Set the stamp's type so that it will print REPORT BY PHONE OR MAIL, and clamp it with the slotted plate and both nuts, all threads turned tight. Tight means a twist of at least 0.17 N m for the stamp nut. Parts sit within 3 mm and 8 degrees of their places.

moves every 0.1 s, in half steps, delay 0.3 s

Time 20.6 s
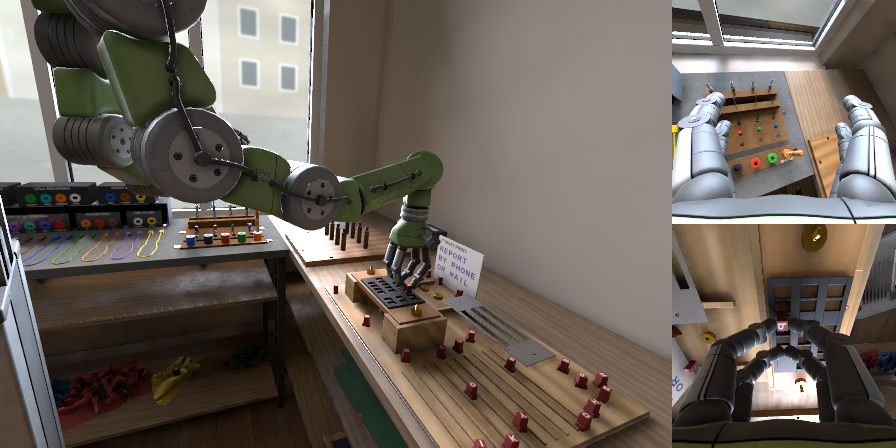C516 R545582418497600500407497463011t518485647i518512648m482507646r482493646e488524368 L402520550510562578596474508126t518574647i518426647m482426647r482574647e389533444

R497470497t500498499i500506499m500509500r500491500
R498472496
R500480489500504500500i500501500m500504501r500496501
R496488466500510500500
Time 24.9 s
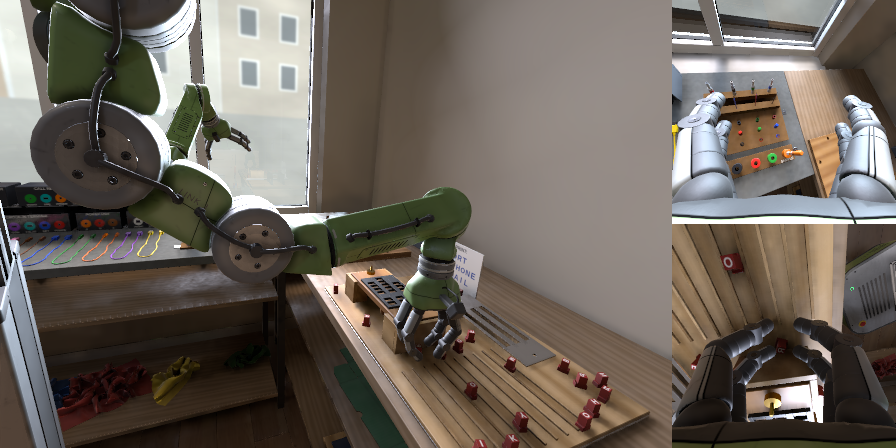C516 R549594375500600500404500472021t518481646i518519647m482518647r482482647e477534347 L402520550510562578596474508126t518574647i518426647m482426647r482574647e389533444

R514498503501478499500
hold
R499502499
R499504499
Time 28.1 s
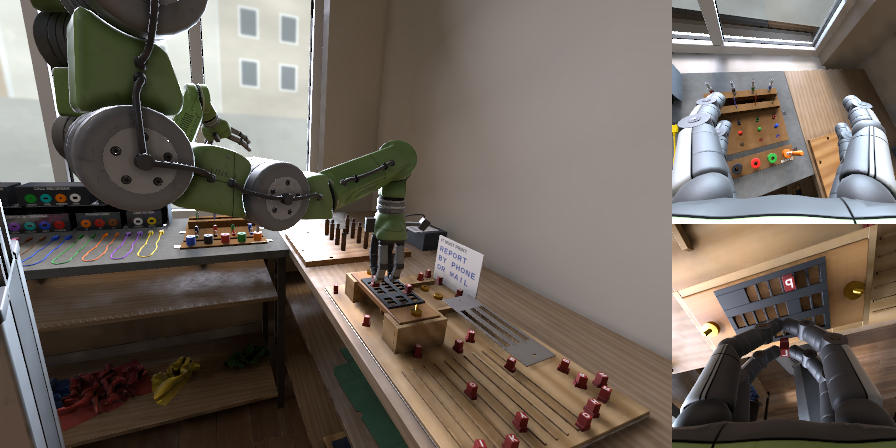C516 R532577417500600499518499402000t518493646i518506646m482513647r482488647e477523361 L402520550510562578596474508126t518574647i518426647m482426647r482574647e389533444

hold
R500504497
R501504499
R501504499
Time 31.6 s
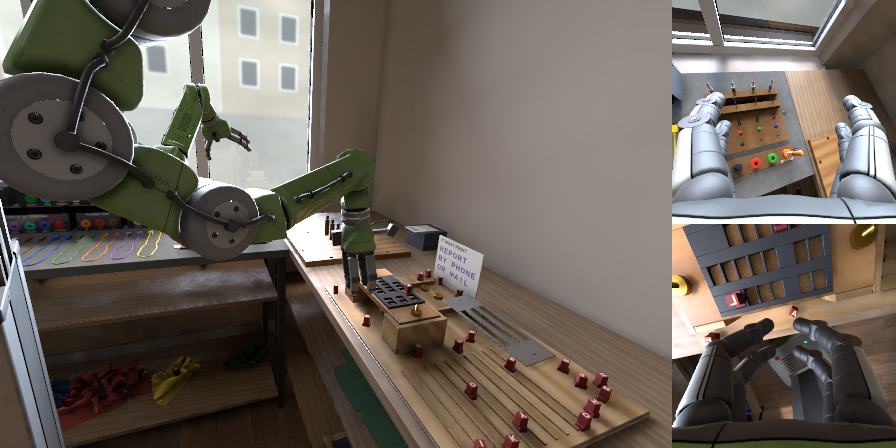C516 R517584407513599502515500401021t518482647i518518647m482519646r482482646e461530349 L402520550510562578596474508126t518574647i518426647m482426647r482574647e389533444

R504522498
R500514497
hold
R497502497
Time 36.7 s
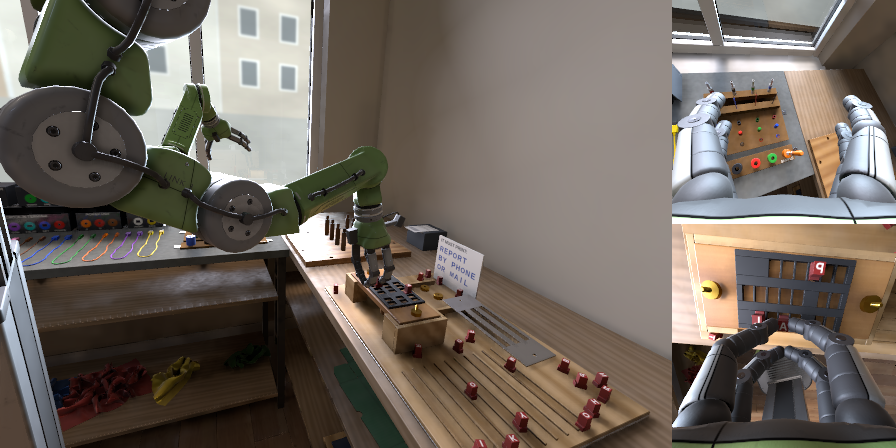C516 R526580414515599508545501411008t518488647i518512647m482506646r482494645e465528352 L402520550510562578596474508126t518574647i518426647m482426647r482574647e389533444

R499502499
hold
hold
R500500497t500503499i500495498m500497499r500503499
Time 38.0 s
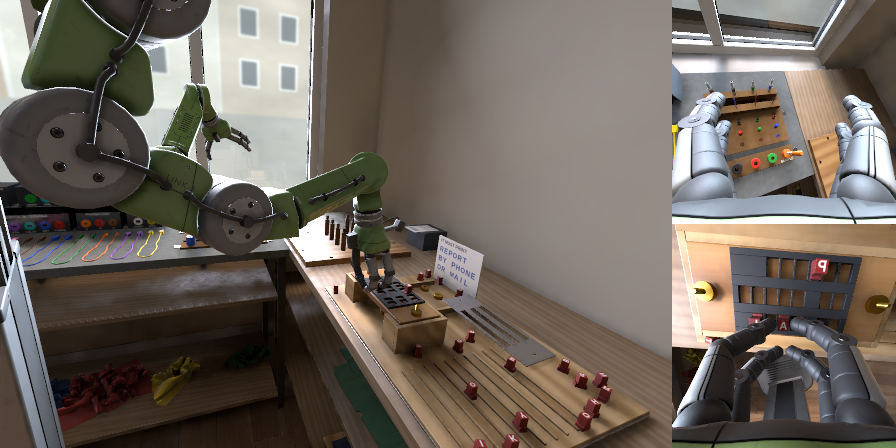C516 R526582414515599508545500411016t518484647i518515647m482510646r482491646e465529352 L402520550510562578596474508126t518574647i518426647m482426647r482574647e389533444

R516488471501504501500
R530496448499508501500t500500501
R543498420496514504500
R556498398497518506500
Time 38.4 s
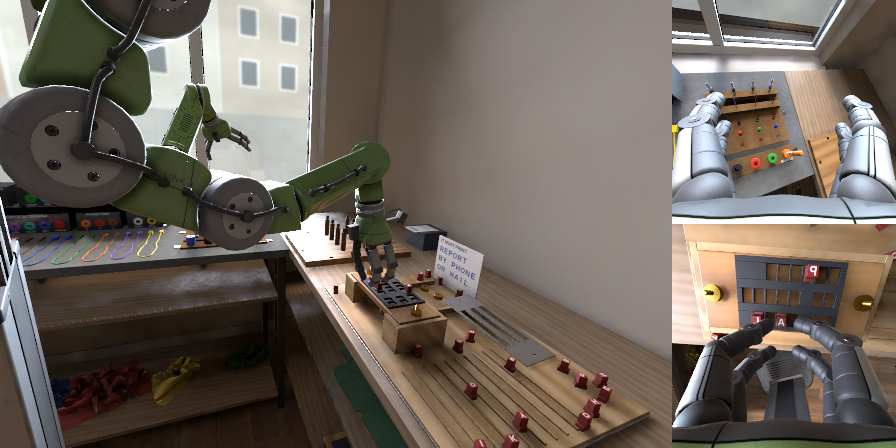C516 R527577413515599509544501410022t518481646i518519647m482518647r482482647e465527352 L402520550510562578596474508126t518574647i518426647m482426647r482574647e389533444

R560498383499520507500
R555498376496520507500
R547498370496520507500
R541498368496522507500
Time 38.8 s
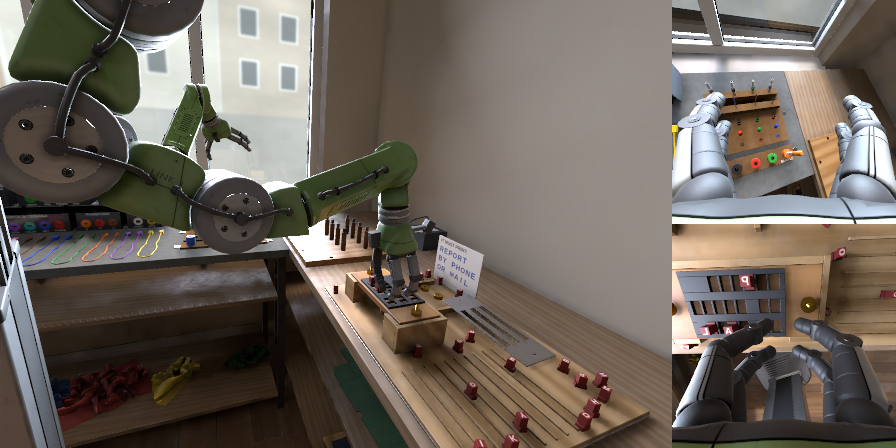C516 R537577395512599506534501406022t518481647i518519647m482518647r482482647e466527348 L402520550510562578596474508126t518574647i518426647m482426647r482574647e389533444

R531498366496522507500
R524502365496520507500
R515526365496520507500
R510552371497520506500
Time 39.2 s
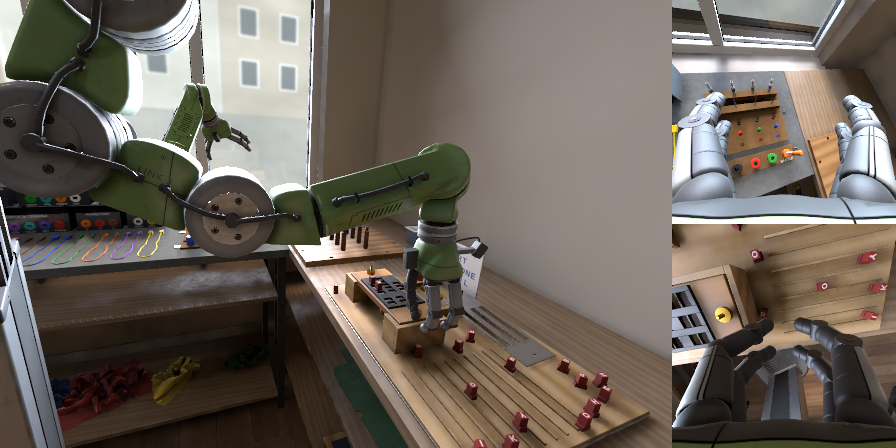C516 R547577367507600503519501402022t518481647i518519647m482518647r482482647e469525343 L402520550510562578596474508126t518574647i518426647m482426647r482574647e389533444

R505564391497516506500
R502562416497512503500
R502548452499508501500
R500534480
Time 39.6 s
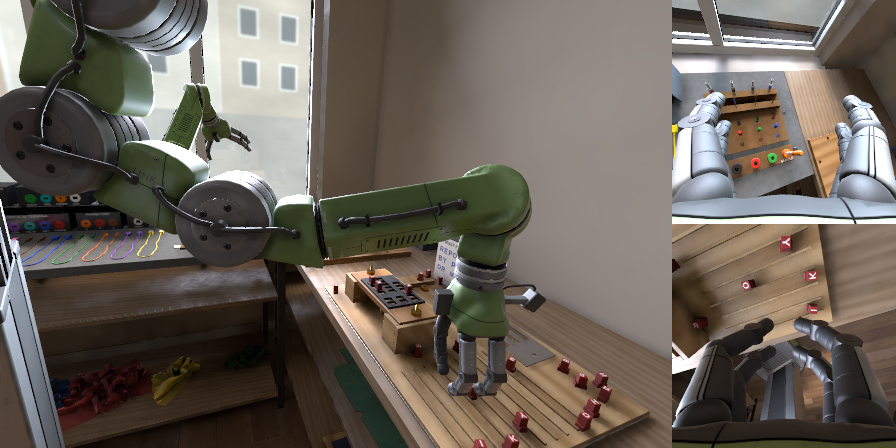C516 R550584340502600501504501400022t518481647i518519647m482518647r482482647e472526337 L402520550510562578596474508126t518574647i518426647m482426647r482574647e389533444

R498522493
R497514497
R499506499
hold
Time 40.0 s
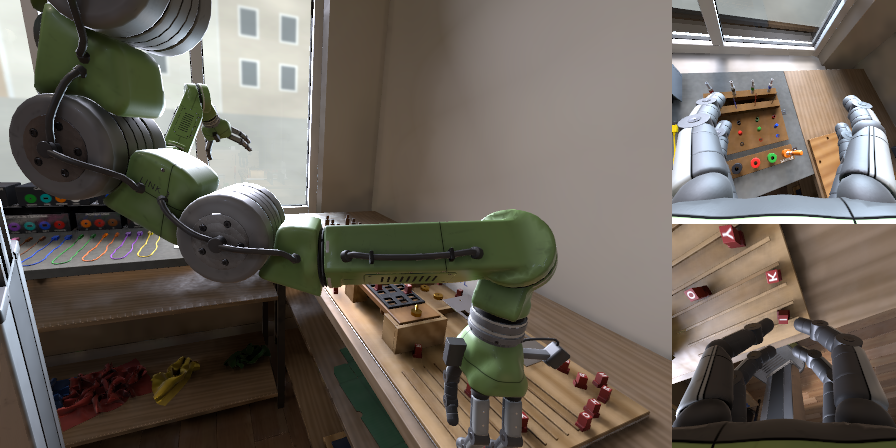C516 R550593331500600501499501400022t518482647i518519647m482518647r482482647e473529335 L402520550510562578596474508126t518574647i518426647m482426647r482574647e389533444

R500502500
hold
hold
R499498499
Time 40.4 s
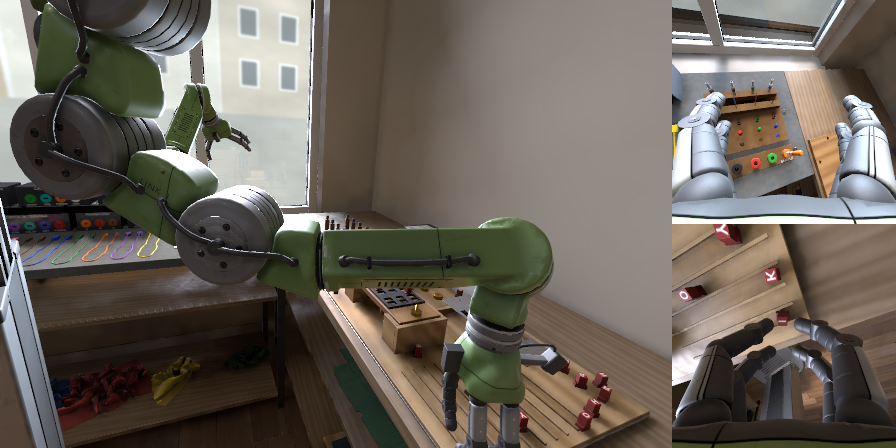C516 R550595331500600501500501400022t518482647i518519647m482518647r482482647e473530335 L402520550510562578596474508126t518574647i518426647m482426647r482574647e389533444

R499500499t500504500i500497500m500497500r500503500
R500510500500502500500t500506500i500494500m500495500r500505500
R500520500t500506500m500495500r500505500
R500516500t500506500i500494500m500494500r500505500
Rt500506500i500494500m500494500r500505500
Rt500501500i500499500m500494500r500505500
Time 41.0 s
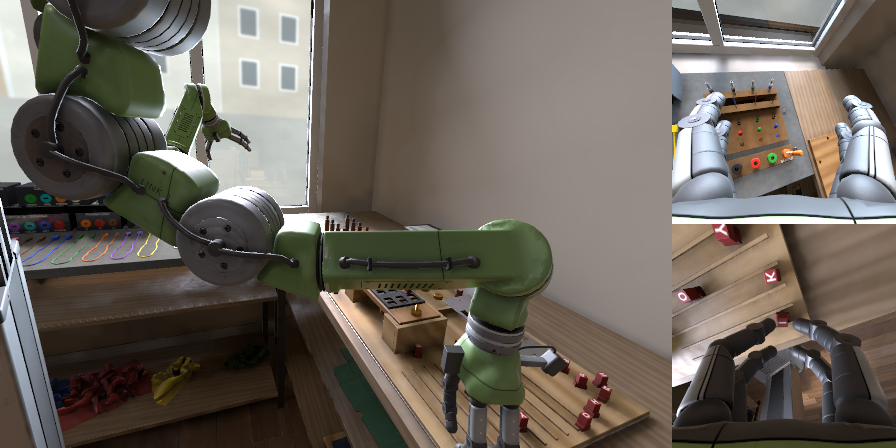C516 R550596331500600500499500400016t518485647i518517647m482516647r482484647e473530335 L402520550510562578596474508126t518574647i518426647m482426647r482574647e389533444

Rt500500499i500499499m500494500r500506500
R499498499m500495500r500506500
R499494499t500505498i500494498m500497498r500503498
R499482499t500509497i500489496m500493496r500507496
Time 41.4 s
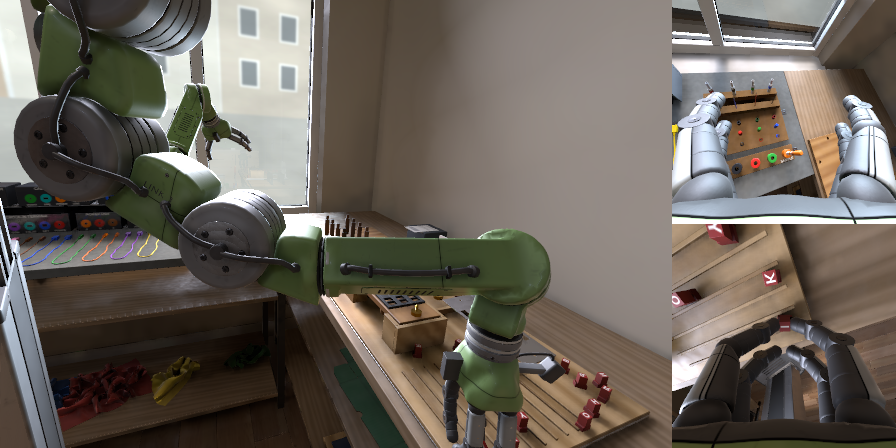C516 R551598331500600500499500400009t518489648i518514648m482509647r482490647e474531335 L402520550510562578596474508126t518574647i518426647m482426647r482574647e389533444

R499464501500502500500i500488496m500492496
R495434514500506500500
R489410531500512500500e495464509 Le500502500
R480410564499524501500
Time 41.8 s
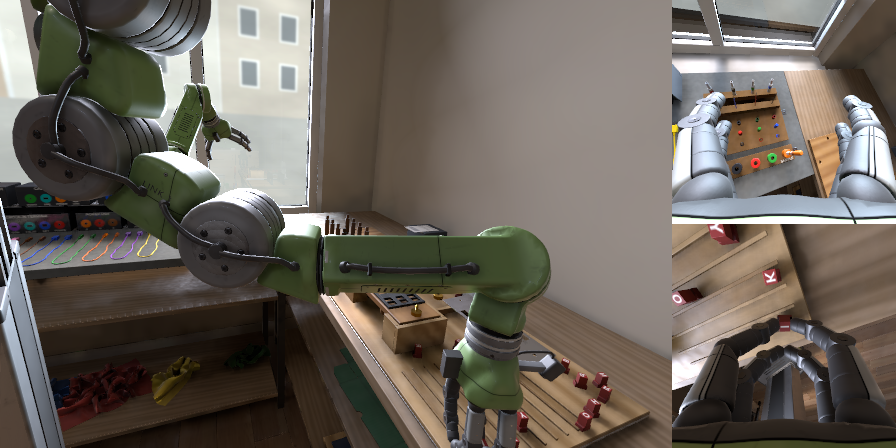C516 R550597331500600500499500400009t518489647i518514647m482506647r482493647e473530335 L402520550510562578596474508126t518574647i518426647m482426647r482574647e389533444

R472424595499534501500
R467452621501542501500
R465478632501548501500
R464494637501552501500
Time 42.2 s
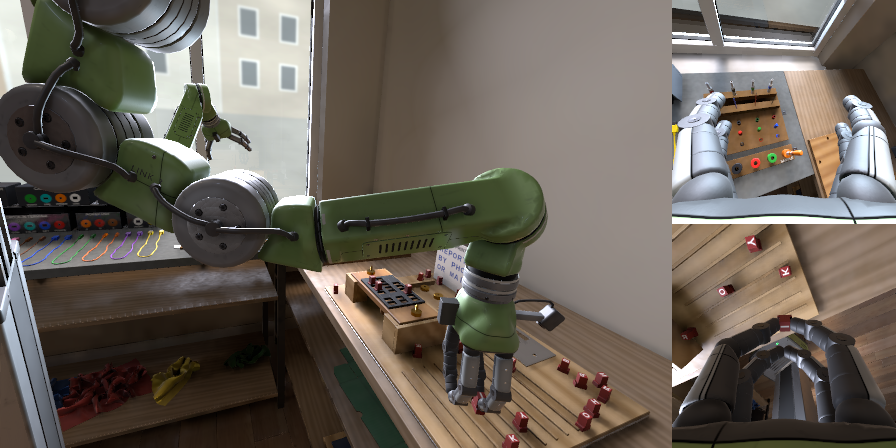C516 R549580338501600500489500401008t518490647i518513647m482505646r482493646e471524337 L402520550510562578596474508126t518574647i518426647m482426647r482574647e389533445

R464498639501552501500
R465500638501550501500
R464500637503550500500
R464500637503552500500
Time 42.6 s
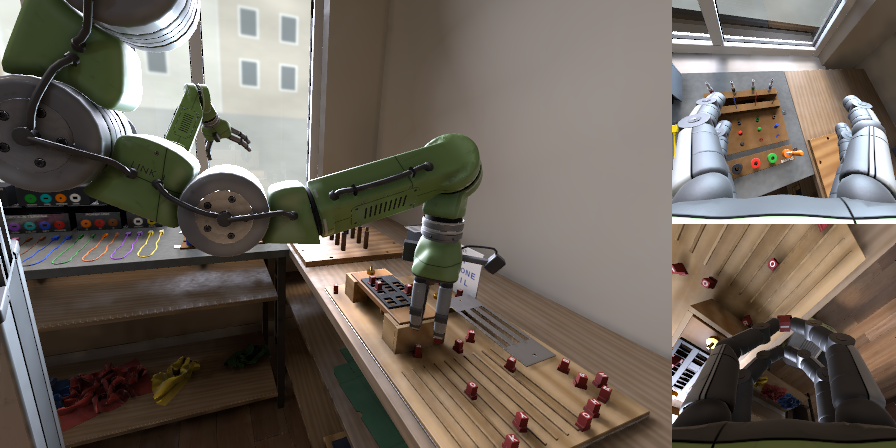C516 R541574365501600499456499410008t518490647i518513647m482505646r482493646e469525342 L402520550510562578596474508126t518574647i518426647m482426647r482574647e389533445

R465500635503552500500
R468500629503548500500
R470500618503544500500
R477498591503536500500
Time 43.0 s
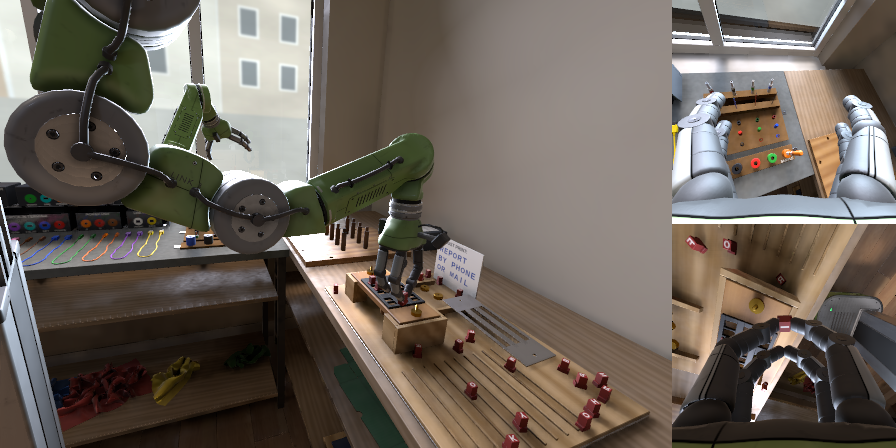C516 R534574395501600499426500432008t518490647i518513647m482505646r482493646e472527352 L402520550510562578596474508126t518574647i518426647m482426647r482574647e389533445

R484500563503524500500
R492504531501512501500
R496508510
R499512499503502500500
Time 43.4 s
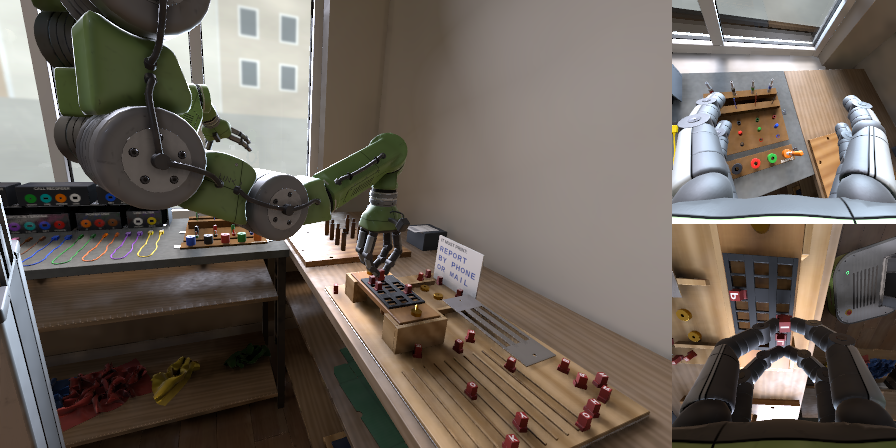C516 R528574420501600499409500459008t518490647i518513647m482505646r482493646e476527364 L402520550510562578596474508126t518574647i518426647m482426647r482574647e389533444

R500510497
R500506497
hold
R500502497
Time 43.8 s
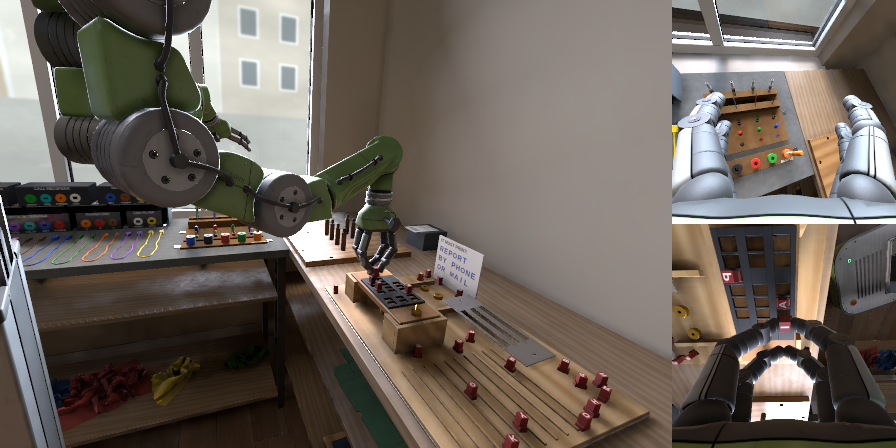C516 R527576424500600499407500464008t518490647i518513647m482505646r482493646e477528367 L402520550510562578596474508126t518574647i518426647m482426647r482574647e389533444

hold
hold
hold
hold
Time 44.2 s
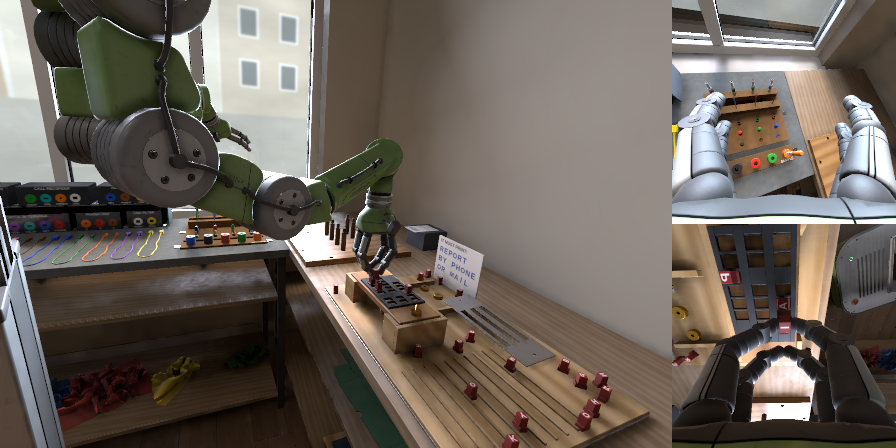C516 R527577424500600500407500464008t518490647i518513647m482505646r482493646e477528367 L402520550510562578596474508126t518574647i518426647m482426647r482574647e389533444

R499512499497500500500
R501524499493500499500
R501524499
R501514499
R500508497
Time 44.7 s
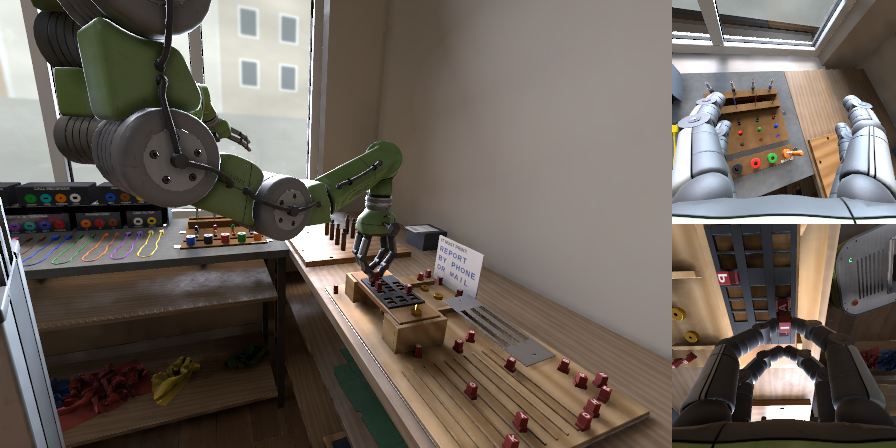C516 R527579424500600498407500464008t518490647i518513647m482505646r482493646e477529367 L402520550510562578596474508126t518574647i518426647m482426647r482574647e389533445

R500504497
R498502496
hold
hold
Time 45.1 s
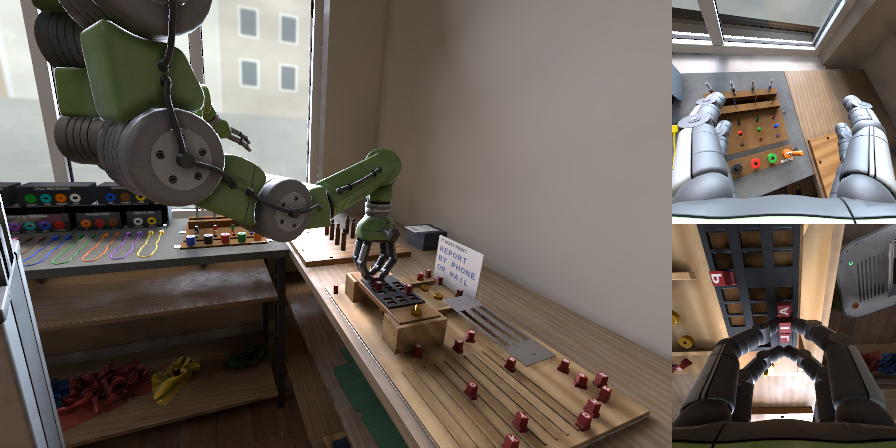C516 R527582424501600497407500464008t518490647i518513647m482505646r482493646e477529368 L402520550510562578596474508126t518574647i518426647m482426647r482574647e389533445

hold
R500500497t500504499i500494498m500497499r500503499
R500502497500498500500t500499500i500499500m500499500r500501500
Ri500501500m500501500r500499500
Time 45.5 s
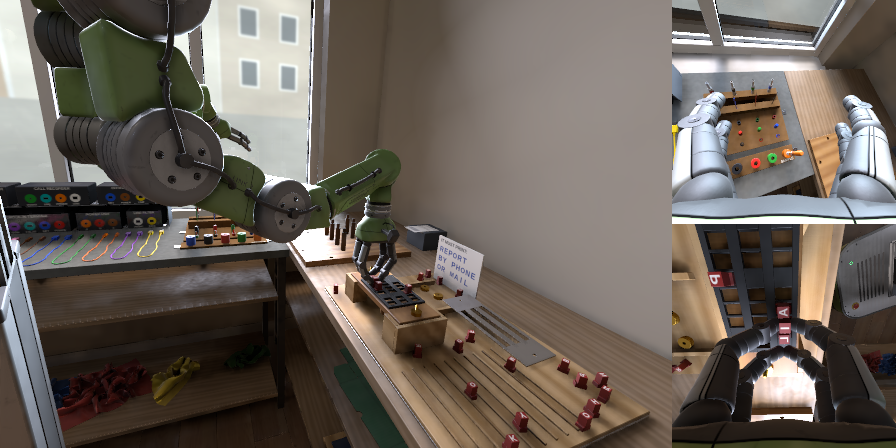C516 R527582424501600497407500464007t518490647i518513647m482505646r482493646e477530368 L402520550510562578596474508126t518574647i518426647m482426647r482574647e389533444

R499500499500500500500t500499500i500502500m500502500r500498500
R499498499t500498500i500502500m500502500r500498500
R500494497500502500500t500497500i500503500m500503500r500497500
R500480497t500493499i500506499m500510500r500491500
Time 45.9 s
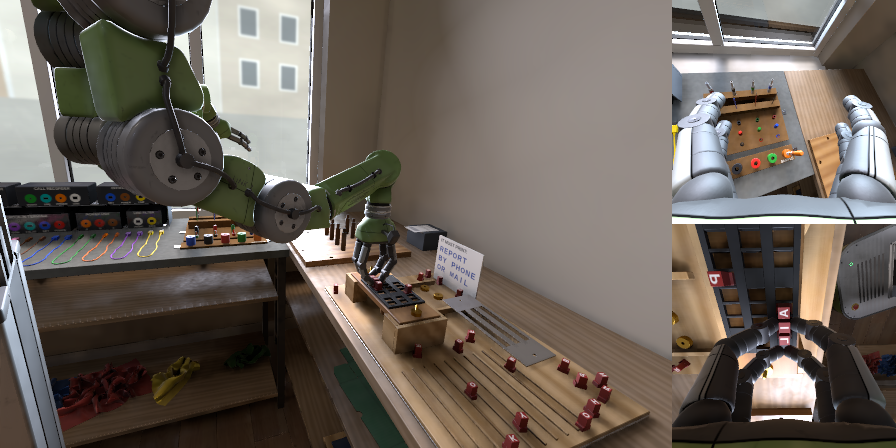C516 R527583424501600497407500463011t518488647i518514648m482507647r482492647e477530368 L402520550510562578596474508126t518574647i518426647m482426647r482574647e389533444

R501464496t500495499i500504499m500510500
R512440490500506500500i500501499r500493500
R528424482500514500500
R556434468501528501500
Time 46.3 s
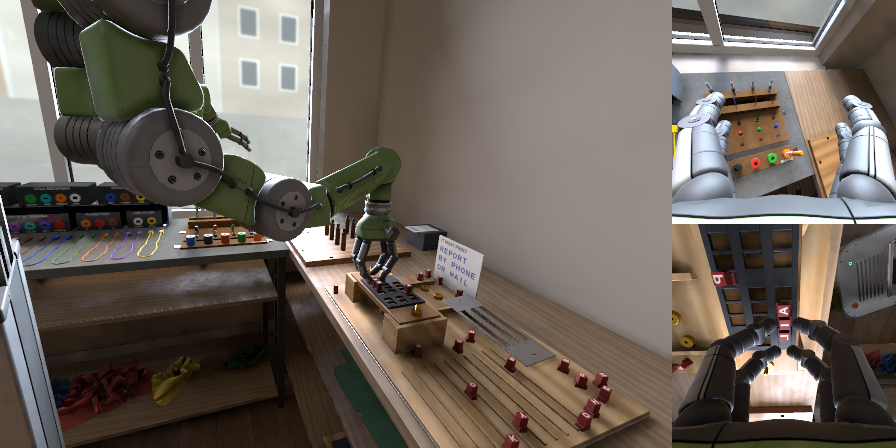C516 R527580424501600496407500464020t518483647i518519647m482513647r482487646e477529368 L402520550510562578596474508126t518574647i518426647m482426647r482574647e389533444

R582456451501542501500
R602478437500552500500
R607492428501556499500
R606500421501558499500
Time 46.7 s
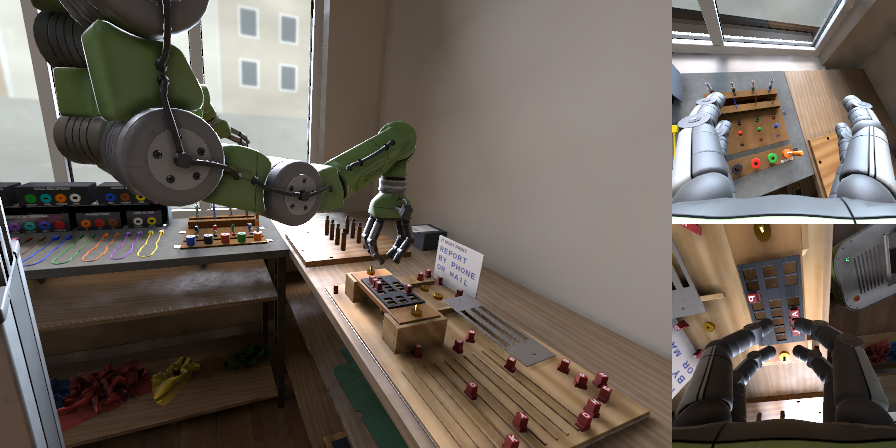C516 R536567419500600497402500479022t518481646i518519647m482518647r482482646e481523368 L402520550510562578596474508126t518574647i518426647m482426647r482574647e389533444

R601506414501560499500
R594528407501558499500
R588554402501558499500
R580578399501558496500
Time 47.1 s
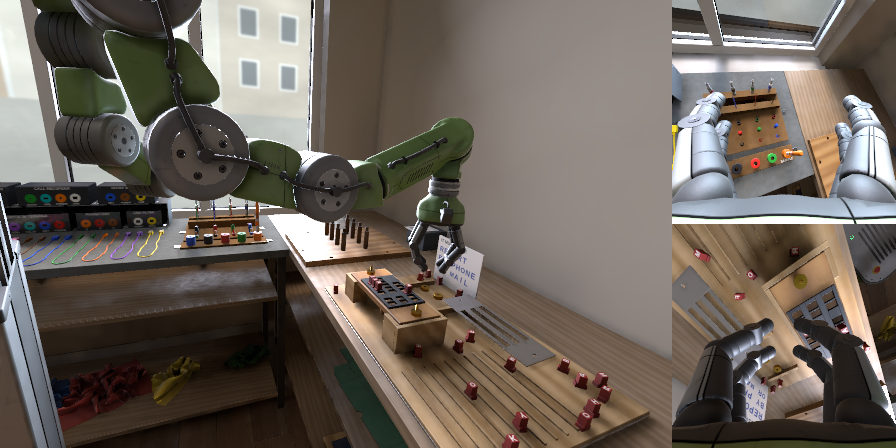C516 R559566404499600498402499521022t518481646i518519647m482518647r482482646e494520365 L402520550510562578596474508126t518574647i518426647m482426647r482574647e389533444

R571590399501556496500
R557584414501546496500
R542568435501534496500
R522550463500520497500
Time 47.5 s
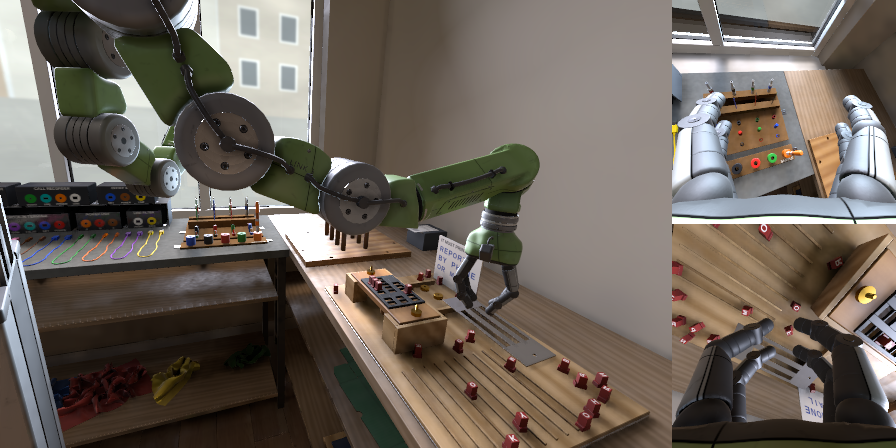C516 R577579383499600499420499560022t518481646i518519647m482518647r482482646e505521358 L402520550510562578596474508126t518574647i518426647m482426647r482574647e389533444

R507534484500510497500
R500522497
R497514500
R497506500
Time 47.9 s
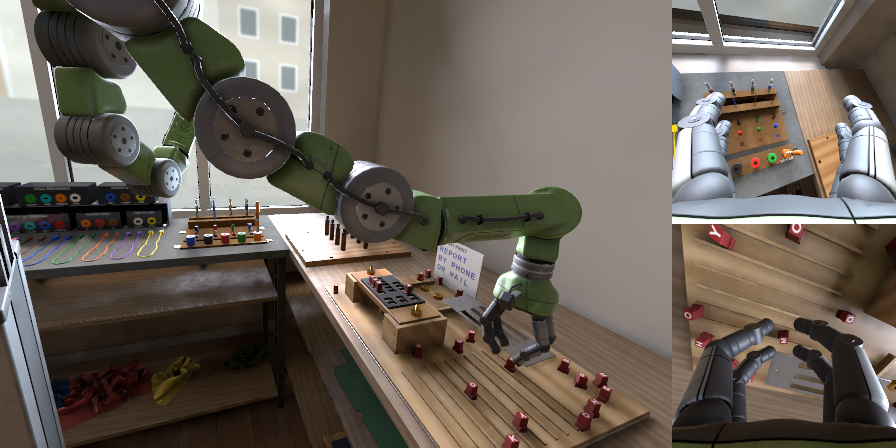C516 R586592371499600500435499576022t518481646i518519647m482518647r482482646e511521352 L402520550510562578596474508126t518574647i518426647m482426647r482574647e389533444

hold
hold
hold
hold
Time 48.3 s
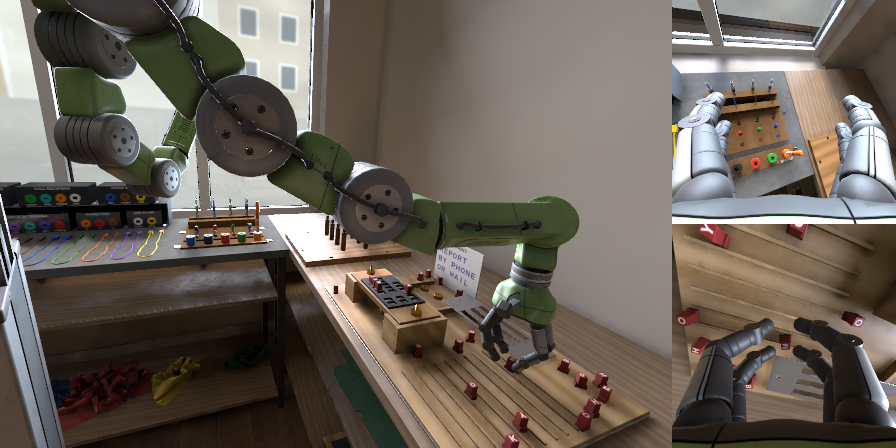C516 R586595371500600500436500577022t518481646i518519647m482518647r482482646e512522352 L402520550510562578596474508126t518574647i518426647m482426647r482574647e389533444

hold
hold
R497498500
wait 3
R497512500500502500500t500505500i500495500m500495500r500505500
R496522502
R496516502500502500500t500505500i500495500m500495500r500505500
R497504500t500505500i500495500m500495500r500505500
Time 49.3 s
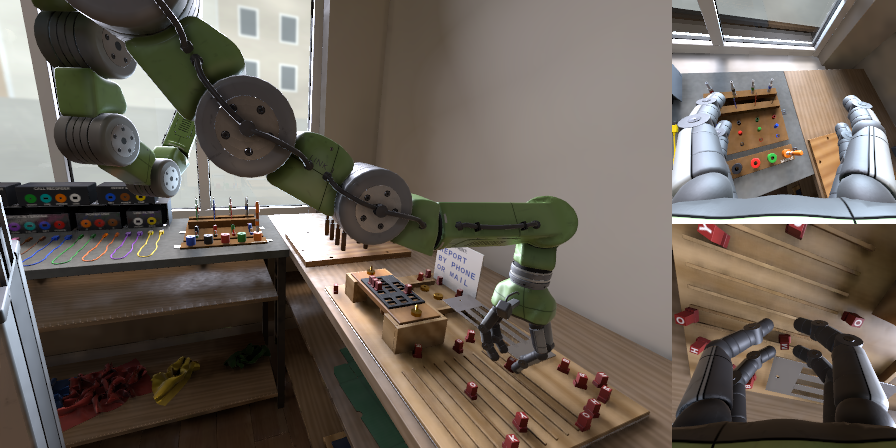C516 R586595372500600500436500577022t518481646i518519647m482518647r482482646e511522352 L402520550510562578596474508126t518574647i518426647m482426647r482574647e389533444

Rt500505500i500495500m500495500r500505500
Rt500505500i500495500m500499500r500500499
R499496499t500505500i500495500r500500499
R499494499t500505500i500495500
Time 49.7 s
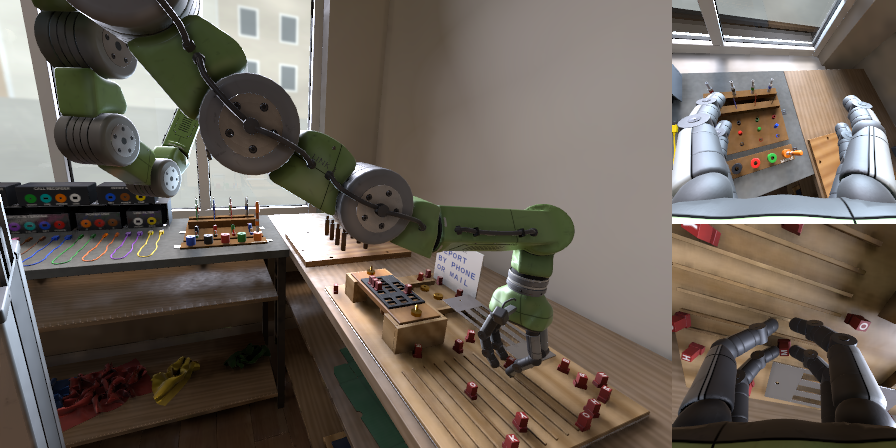C516 R585598372500600500437500578010t518488646i518513647m482513647r482487647e512522352 L402520550510562578596474508126t518574647i518426647m482426647r482574647e389533444

R499480499t500500499i500499500m500497499r500501500
R496464499500498500500t500502498i500495497m500492497r500506498
R486436506500492500500t500504498i500492496m500489496r500509497
R469416518500482500500t500505498
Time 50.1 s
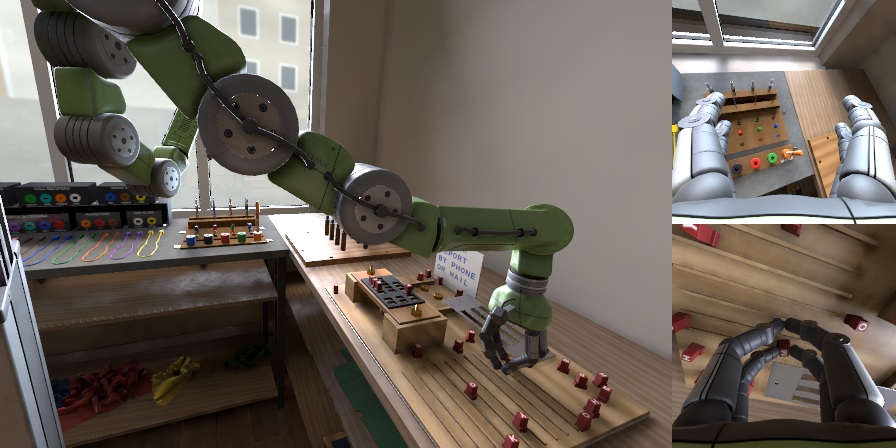C516 R585598372500600500437500578000t518494647i518508647m482513647r482486646e511522352 L402520550510562578596474508126t518574647i518426647m482426647r482574647e389533444

R441418535500462500500t500502499i500497499m500495498r500505498
R416438550499444501500m500495498
R400466565499432501500
R391486573500426503500
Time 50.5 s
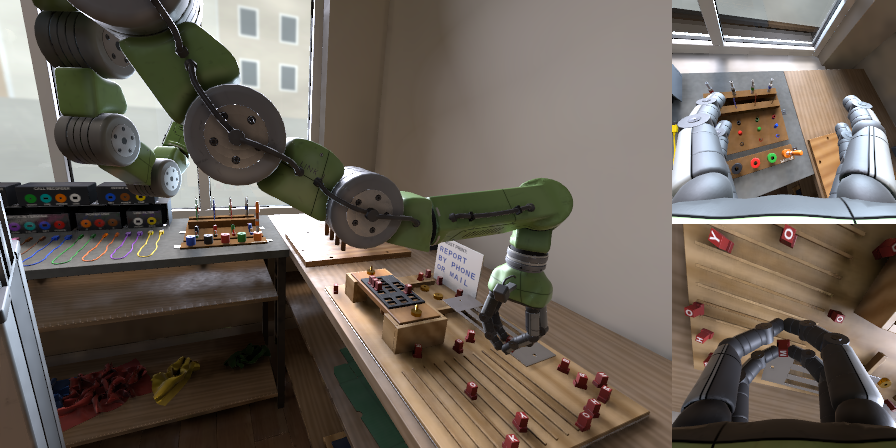C516 R583586374501600500432500573000t518494646i518506646m482511647r482487646e507524352 L402520550510562578596474508126t518574647i518426647m482426647r482574647e389533444

R387498575500424503500
R389500576499422501500
R393502575499424501500
R400500570500430503500
